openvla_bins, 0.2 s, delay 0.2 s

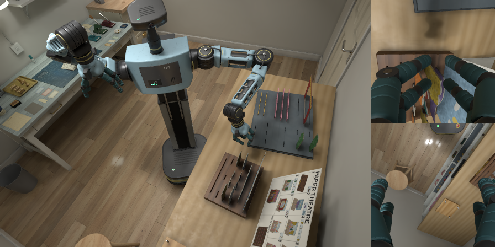R -310 -132 823, 13 60 79, 99 -15 -5, 112, tips 19 -66 131, 19 66 131, -19 66 131, -19 -66 131. L 307 86 1123, 42 64 64, 82 2 -57, 16, tips 19 22 131, 19 -10 131, -19 -10 131, -19 22 131. Base. Camera 1162, -13 -60 -79

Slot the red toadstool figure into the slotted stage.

128 128 128 128 128 128 255 128 128 128 128 128 128 128 128 128 128 128 128 147 118 158 126 130 124 37 128 128 128 128 128 128 128 128 128 128 128 128 128 128 128
